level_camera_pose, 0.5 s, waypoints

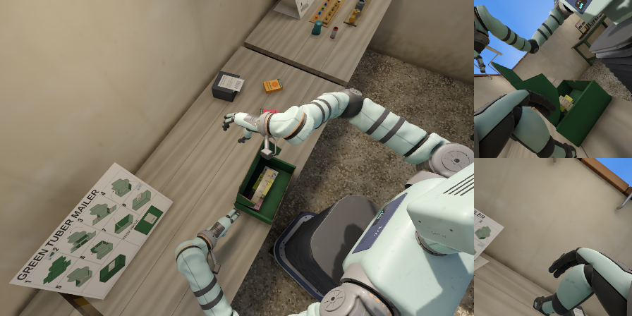R -36 577 331, -42 91 2, -71 -35 61, 44, tips 12 11 104, 17 67 105, 4 68 105. L -57 810 106, 23 93 29, -58 37 -72, 61, tips 13 -2 104, 18 -76 105, 3 -76 105. Base. Camera 937, -4 92 40, 100 4 0
R491644333458591502429465561044t500500500i500500500m500500500 L486702276523593529442537428061t500500500i500500500m500500500 B500500500

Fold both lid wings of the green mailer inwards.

R490643326456590503428463559044 L514700277505600507444509418062i500499500
